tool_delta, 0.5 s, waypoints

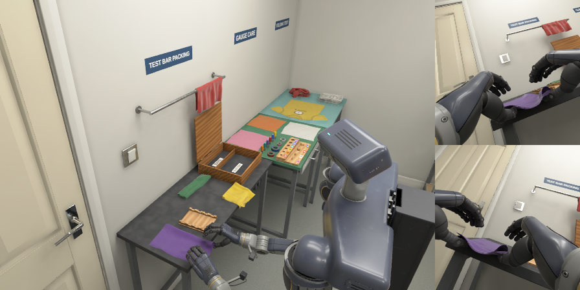R -29 996 959, -91 42 -1, -41 -88 23, 42, tips 15 18 125, 21 75 125, 4 75 126, -12 76 122, -28 78 109. L -69 997 875, -44 41 80, 40 88 -23, 42, tips 15 -18 124, 21 -75 125, 4 -76 125, -13 -76 122, -27 -78 109. Base. Camera 1831, 1 48 88, 100 -1 0

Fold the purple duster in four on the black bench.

R499497499500500500490t500505500i500496500m500495500r500494500l500494500 L500502500499500501494t500498500i500501500m500501500r500506500l500506500 B500500500
